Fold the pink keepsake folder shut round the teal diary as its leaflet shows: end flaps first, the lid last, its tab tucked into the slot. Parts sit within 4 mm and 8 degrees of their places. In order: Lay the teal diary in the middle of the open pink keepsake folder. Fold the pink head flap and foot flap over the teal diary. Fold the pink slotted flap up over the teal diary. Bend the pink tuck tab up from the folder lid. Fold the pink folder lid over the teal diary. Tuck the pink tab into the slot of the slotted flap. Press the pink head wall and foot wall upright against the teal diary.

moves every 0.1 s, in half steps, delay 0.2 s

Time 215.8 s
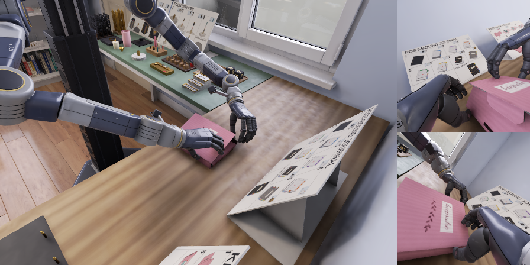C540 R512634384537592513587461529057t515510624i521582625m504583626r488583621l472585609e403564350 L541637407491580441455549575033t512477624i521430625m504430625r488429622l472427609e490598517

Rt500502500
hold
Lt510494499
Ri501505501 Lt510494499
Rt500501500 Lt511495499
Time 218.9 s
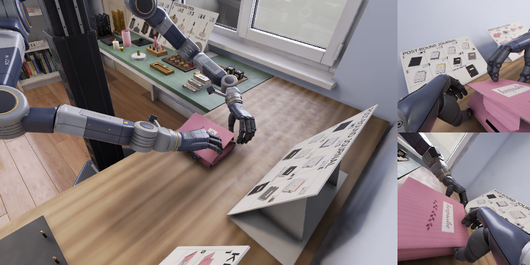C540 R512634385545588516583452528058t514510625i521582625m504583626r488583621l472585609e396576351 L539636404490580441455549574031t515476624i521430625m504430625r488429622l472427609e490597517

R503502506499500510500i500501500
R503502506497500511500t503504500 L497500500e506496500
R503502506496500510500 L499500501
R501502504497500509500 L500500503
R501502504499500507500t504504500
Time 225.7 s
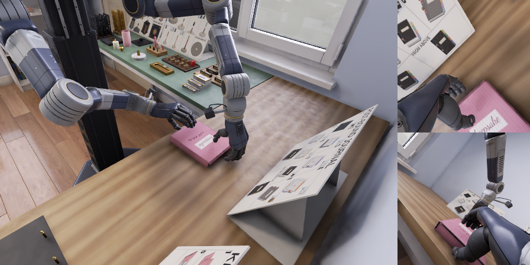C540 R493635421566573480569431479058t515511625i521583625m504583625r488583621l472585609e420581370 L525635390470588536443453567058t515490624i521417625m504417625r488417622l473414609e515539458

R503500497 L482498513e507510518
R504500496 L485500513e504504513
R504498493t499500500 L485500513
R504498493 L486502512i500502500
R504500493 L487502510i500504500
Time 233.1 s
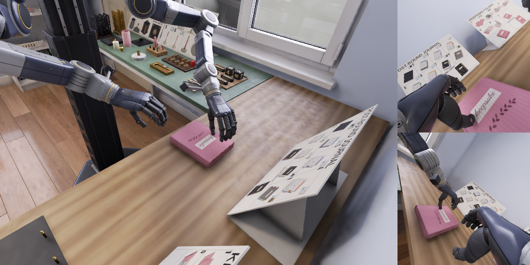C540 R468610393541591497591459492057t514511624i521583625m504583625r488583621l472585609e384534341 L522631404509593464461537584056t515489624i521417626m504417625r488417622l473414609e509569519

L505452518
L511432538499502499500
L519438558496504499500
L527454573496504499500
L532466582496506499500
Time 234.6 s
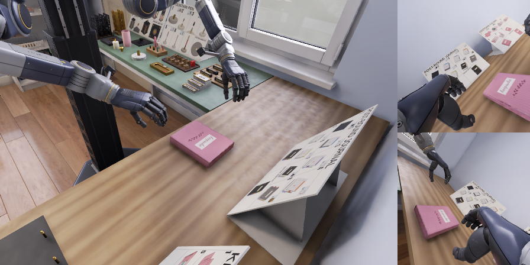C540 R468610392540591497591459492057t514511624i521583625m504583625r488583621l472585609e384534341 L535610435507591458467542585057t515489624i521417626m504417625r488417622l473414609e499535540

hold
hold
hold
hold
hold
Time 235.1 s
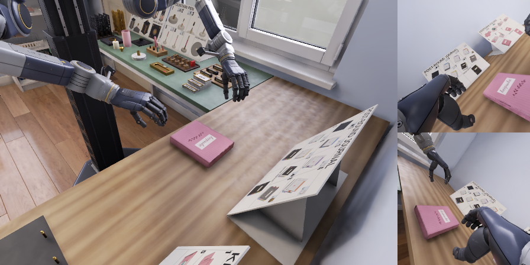C540 R468610393540591497591459492057t514511624i521583625m504583625r488583621l472585609e384534341 L535610435507591459467541585057t515489624i521417626m504417625r488417622l473414609e499535540

hold
hold
hold
hold
hold
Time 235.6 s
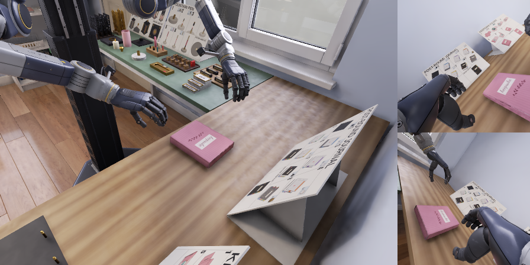C540 R468610393540591497591459492057t514511624i521583625m504583625r488583621l472585609e384534341 L535610435507591459467541585057t515489624i521417626m504417625r488417622l473414609e499535540

done
